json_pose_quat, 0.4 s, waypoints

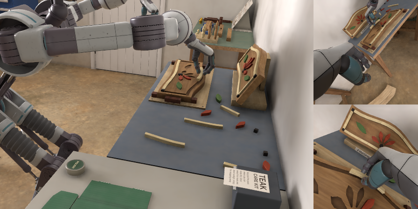R 787 266 71, 3 6 -100, 100 -4 3, 9, tips 21 42 153, 34 72 155, 9 72 154. L 454 682 175, 0 0 -100, -86 51 0, 19, tips 21 -38 154, 34 -77 155, 9 -77 155. Camera 721 -1272 609, -9 89 -44, 99 12 6
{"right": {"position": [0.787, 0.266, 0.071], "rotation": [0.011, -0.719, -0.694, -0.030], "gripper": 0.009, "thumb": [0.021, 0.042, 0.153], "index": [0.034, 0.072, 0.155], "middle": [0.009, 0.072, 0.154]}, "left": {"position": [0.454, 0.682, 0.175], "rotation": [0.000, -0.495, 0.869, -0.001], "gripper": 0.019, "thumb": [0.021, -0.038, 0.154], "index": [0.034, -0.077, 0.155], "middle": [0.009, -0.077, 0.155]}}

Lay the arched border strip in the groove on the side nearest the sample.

{"right": {"position": [0.788, 0.267, 0.062], "rotation": [0.011, -0.719, -0.694, -0.033], "gripper": 0.000, "thumb": [0.022, 0.050, 0.151], "index": [0.033, 0.068, 0.154], "middle": [0.008, 0.069, 0.153]}, "left": {"position": [0.454, 0.681, 0.175], "rotation": [0.003, -0.496, 0.869, 0.000]}}
